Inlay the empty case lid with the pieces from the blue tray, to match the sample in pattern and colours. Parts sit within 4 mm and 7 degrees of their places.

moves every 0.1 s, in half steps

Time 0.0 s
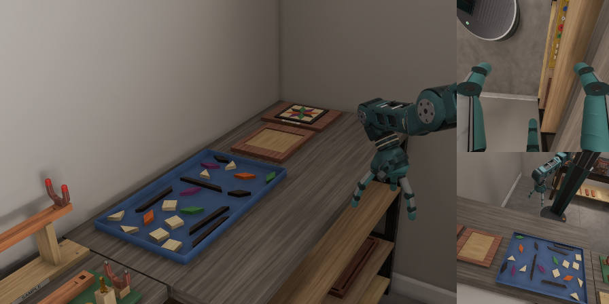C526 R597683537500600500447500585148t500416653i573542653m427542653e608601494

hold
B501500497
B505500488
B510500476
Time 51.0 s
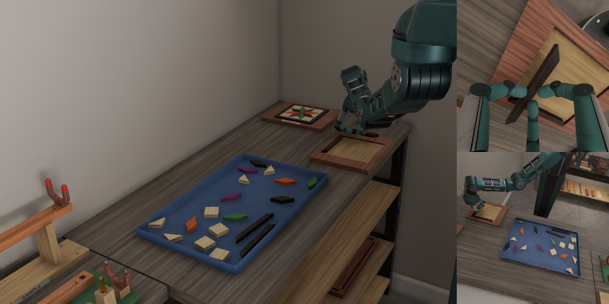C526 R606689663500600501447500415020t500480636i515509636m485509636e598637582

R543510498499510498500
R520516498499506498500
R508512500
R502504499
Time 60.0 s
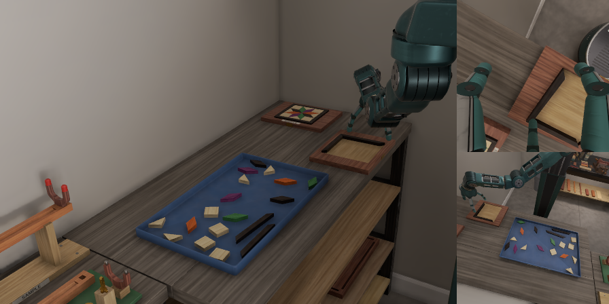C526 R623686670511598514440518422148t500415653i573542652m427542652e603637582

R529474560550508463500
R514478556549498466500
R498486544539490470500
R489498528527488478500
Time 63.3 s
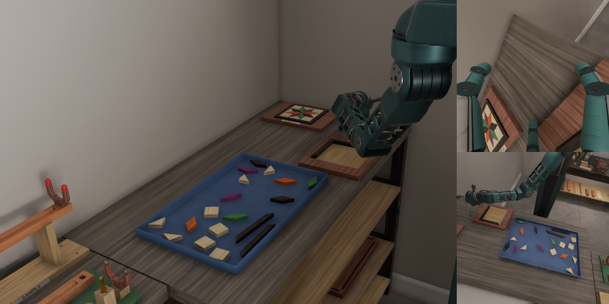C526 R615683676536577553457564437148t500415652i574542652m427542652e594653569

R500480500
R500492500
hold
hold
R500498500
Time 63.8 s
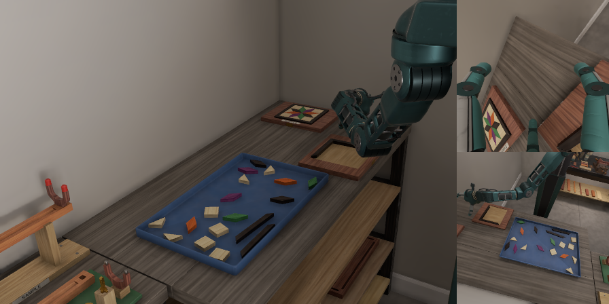C526 R615681676536577553457564437148t500415652i573542652m427542652e594653569

R500494500
hold
hold
hold
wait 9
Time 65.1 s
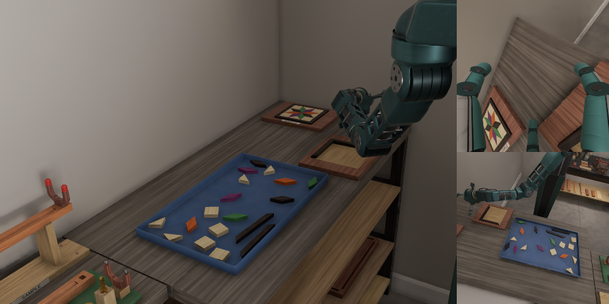C526 R615681676536577553457564437148t500415652i573542652m427542652e594653569

R488496503504500507500t500507501i495497500m505497500
R472492506508500514500t500512500i490494500m510494500
R455486510515500523500t500512500i490494500m510494500
R439484513519500532500t500509500i490494500m510494500
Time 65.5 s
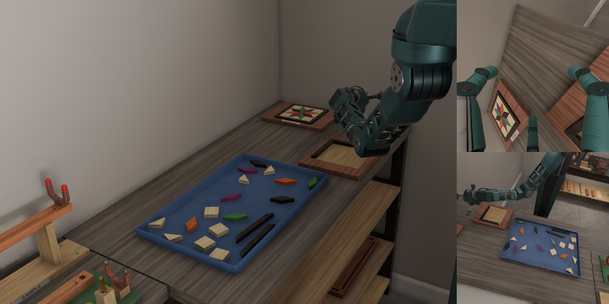C526 R610679678528576558451564440131t500426652i564537653m436537653e593653569

R421480516523502544500t500506500i490494500m510494500
R407476516525502551500t500505500i490494500m510494500
R394468515527500559500t500505500i490494500m510494500
R387464511527500565500t500507500i490494500m510494500
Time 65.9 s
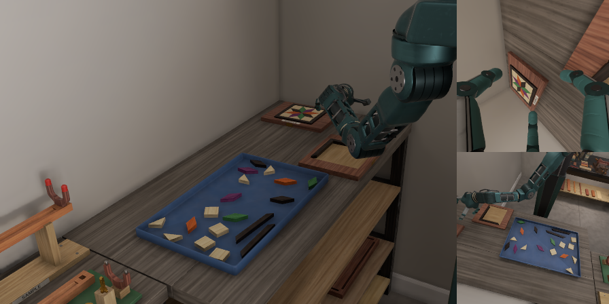C526 R590674681502570571429551452108t500434653i552530653m448530653e589653568

R384458508526502570500t500508500i490494500m510494500
R385454503524502572500t500509500i490494500m510494500
R385448499523502575500t500509500i490494496m510494496
R390446493520504578500t500509500i490494492m510494492
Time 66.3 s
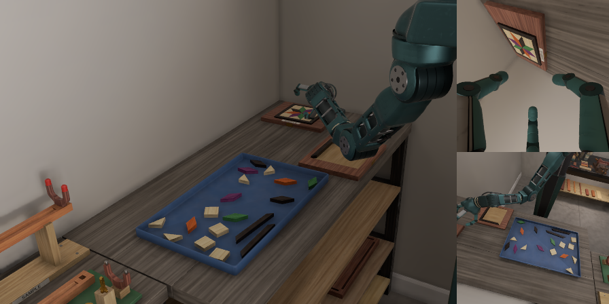C526 R564664683472548583410516460083t500444653i540523652m460523652e584653566

R393442488516506581500t500508500i490494488m510494488
R398440483513506584500t500510498i496497493m504497493
R405438479511506584500t500512492i496498493m504498493
R414442474507506585500t500512490i497498495m503498495
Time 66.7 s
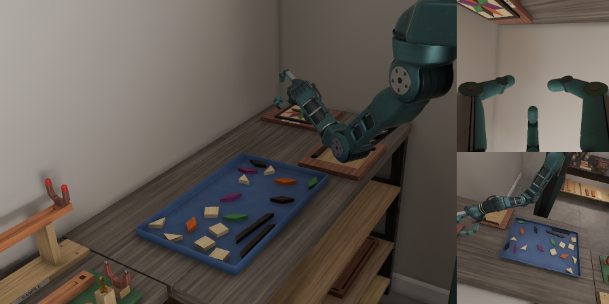C526 R542650680456516588414466463060t500457650i531518641m469518641e577653564

R423448470503508586500t500511487
R431454467498510588500t500509496i494497497m506497497
R438462465493512587500t500498501i500500499m500500499
R444470462490512584500t500499499
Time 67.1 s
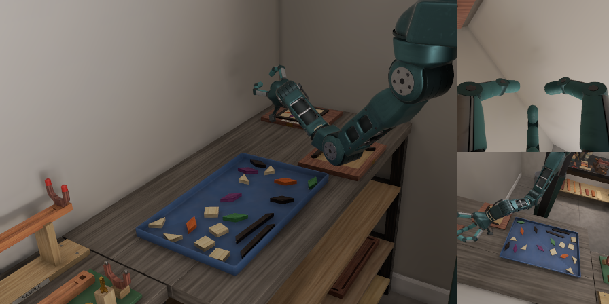C526 R525639672464487592455416470047t500466642i526515637m474515637e572653561

R449484458486514583500t500500495
R453494457479514583500
R456506454475516582500
R457516450470516579500
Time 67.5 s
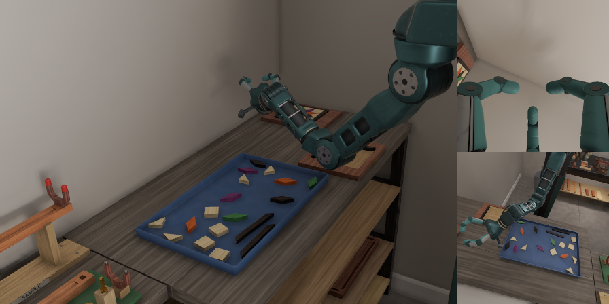C526 R516638663484486598509401487048t500467636i528516637m472516637e566653557

R457530442465518576500
R457540435460520573500
R455550427457522570500
R453558422452522567500
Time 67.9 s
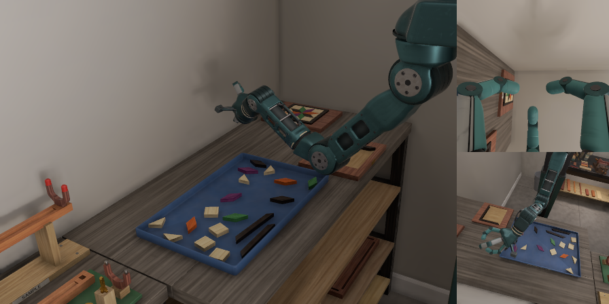C526 R507648648500511599558419509048t500467636i528516637m472516637e561654551

R451564414449522562500
R452566410449522556500
R455566405449522548500
R458562402449522541500
